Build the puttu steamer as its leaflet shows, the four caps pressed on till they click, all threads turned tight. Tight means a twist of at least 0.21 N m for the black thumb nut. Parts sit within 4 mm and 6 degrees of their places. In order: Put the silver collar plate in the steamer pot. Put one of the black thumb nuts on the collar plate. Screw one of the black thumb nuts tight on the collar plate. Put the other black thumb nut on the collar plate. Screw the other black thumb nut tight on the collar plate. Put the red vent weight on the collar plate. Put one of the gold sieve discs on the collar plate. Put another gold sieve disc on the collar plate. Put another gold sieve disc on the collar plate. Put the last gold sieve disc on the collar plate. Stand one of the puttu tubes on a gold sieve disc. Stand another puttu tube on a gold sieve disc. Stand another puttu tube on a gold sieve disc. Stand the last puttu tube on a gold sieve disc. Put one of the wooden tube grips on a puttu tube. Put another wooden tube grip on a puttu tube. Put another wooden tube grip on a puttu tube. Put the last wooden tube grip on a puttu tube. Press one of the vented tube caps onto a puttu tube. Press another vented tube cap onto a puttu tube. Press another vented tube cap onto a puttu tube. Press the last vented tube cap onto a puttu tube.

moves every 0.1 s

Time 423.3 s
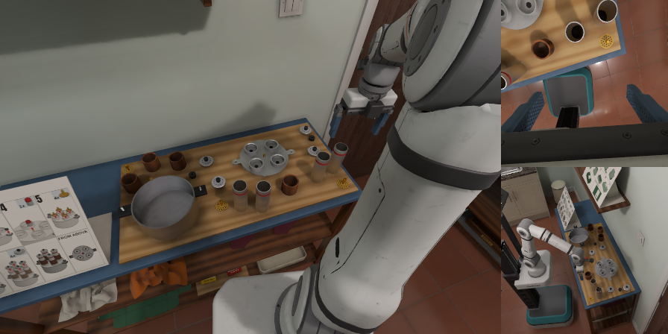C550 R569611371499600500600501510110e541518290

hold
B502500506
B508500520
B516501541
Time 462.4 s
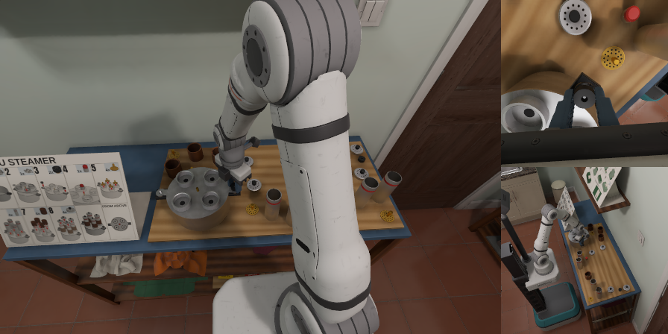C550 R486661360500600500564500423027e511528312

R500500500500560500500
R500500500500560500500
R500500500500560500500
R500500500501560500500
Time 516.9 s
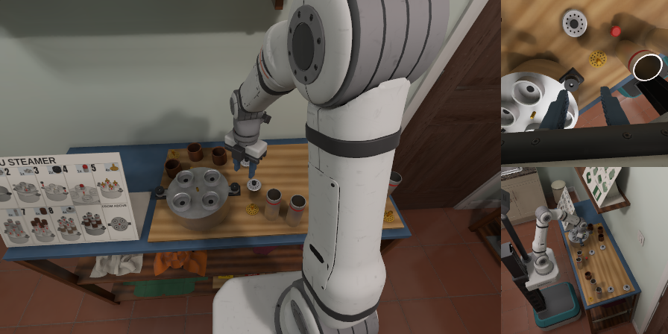C550 R497641361494599492584500446042e522521301

R551510503498495500500
R544524503498495500500
R532540503498495500500
R521549501499496500500
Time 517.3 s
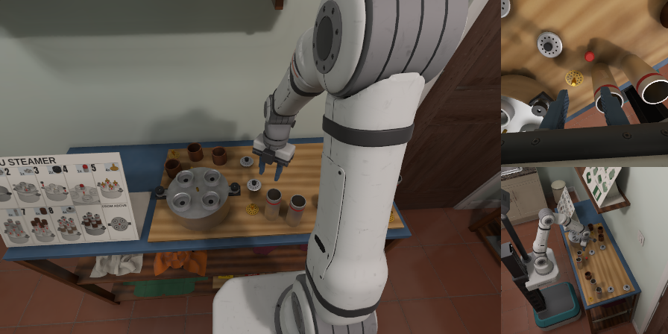C550 R514650362493599489588501452042e527523307

R510553500499497500500
R504550500
R501541500500499500500
R500529500
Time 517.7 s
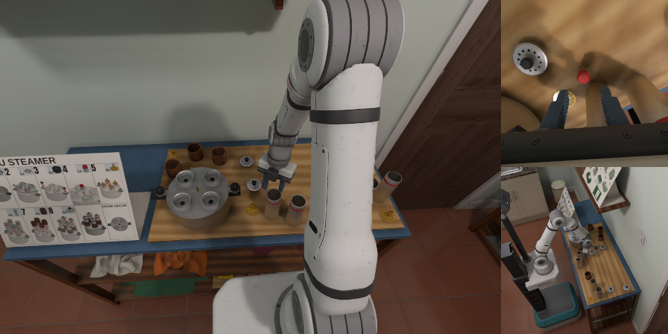C550 R517668362493599488589500454042e527532323

R500514499
R500505499
R500500500
hold
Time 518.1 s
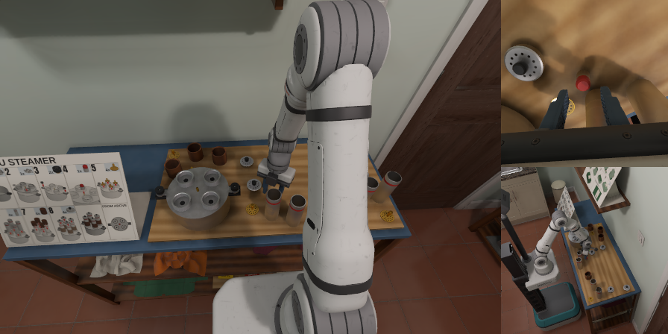C550 R517673362494599488589500455042e526534326

hold
hold
R500504501
R500510501
R500515501
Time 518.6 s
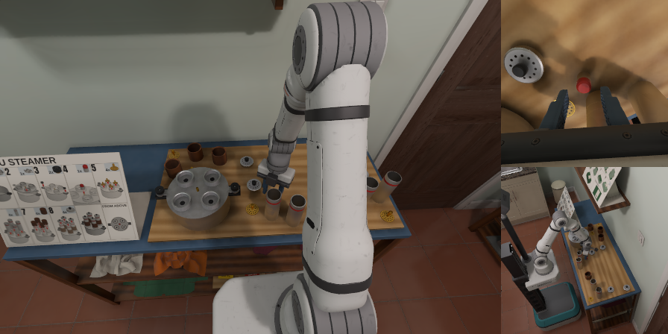C550 R517675363494599488589500455042e526535328

R500516500
R500515500
R500512500
R500506500
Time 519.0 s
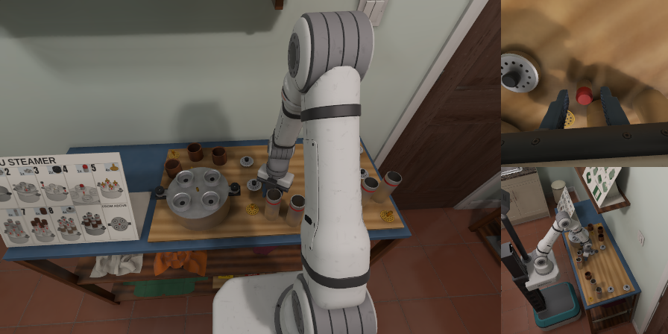C550 R517681363494599488589500455042e526539332

R500502500
hold
R500500500500500500460
R500500500500500500460
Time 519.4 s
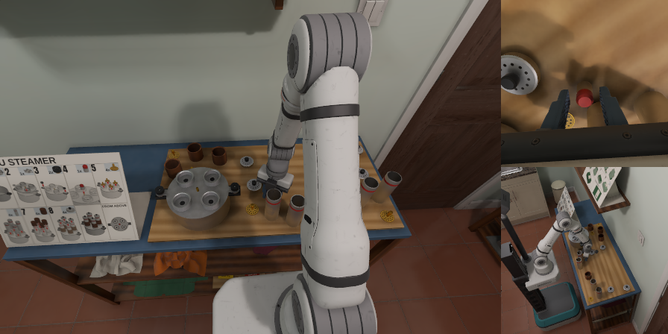C550 R517682363494599488589500455035e526539333

R500500499500500500461
hold
hold
hold
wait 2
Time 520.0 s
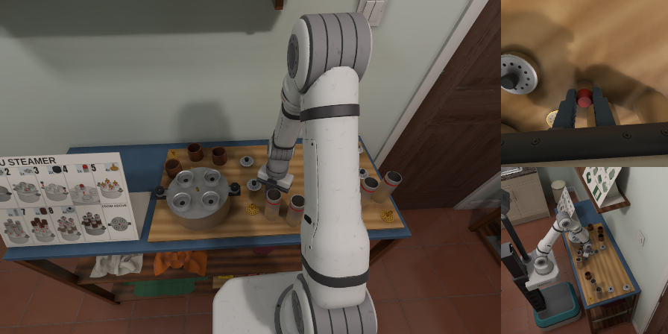C550 R517682363494599488589500455021e526539333

R500484500
R500468500
R500453500
R500449500
